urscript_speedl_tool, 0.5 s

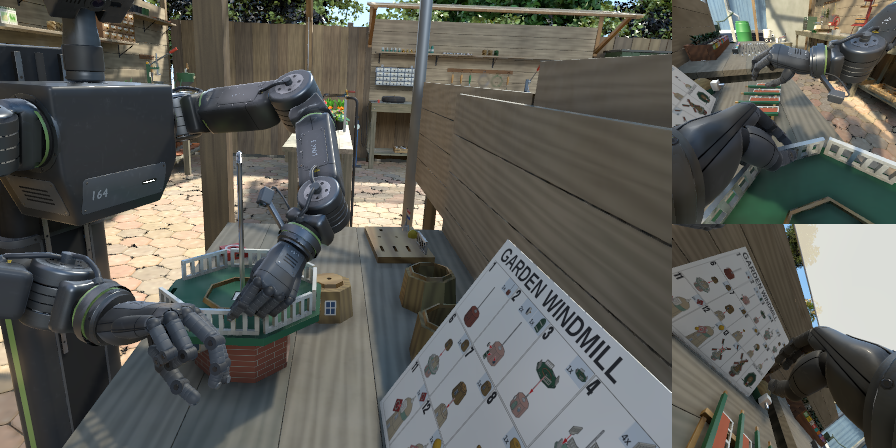R -119 295 386, 58 66 -48, 73 -68 -6, 23, tips 13 22 104, 20 57 106, 6 57 106, -8 34 56, -18 33 50. L -127 316 572, -65 76 -5, -7 1 100, 0, tips 12 -30 104, 13 -49 105, 5 -37 53, -8 -34 48, -18 -34 44. Base. Camera 462, 1 31 95, 100 -4 0

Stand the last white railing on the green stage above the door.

speedl(in_tool([0.000, 0.000, 0.000, 0.00, 0.00, 0.00]), a=5) # right
rq_move(182) # right
set_thumb([0.000, 0.000, 0.000]) # right
set_index([0.000, 0.000, 0.000]) # right
set_middle([0.000, 0.000, 0.000]) # right
set_ring([0.000, 0.000, 0.000]) # right
set_little([0.000, 0.000, 0.000]) # right
speedl(in_tool([0.000, 0.000, 0.000, 0.00, 0.00, 0.00]), a=5) # left
rq_move(233) # left
set_thumb([0.000, 0.009, 0.000]) # left
set_index([-0.001, -0.007, 0.000]) # left
set_middle([0.000, 0.003, 0.014]) # left
set_ring([0.000, 0.002, 0.012]) # left
set_little([0.000, 0.000, 0.005]) # left
set_base([0.000, 0.000, 0.000])
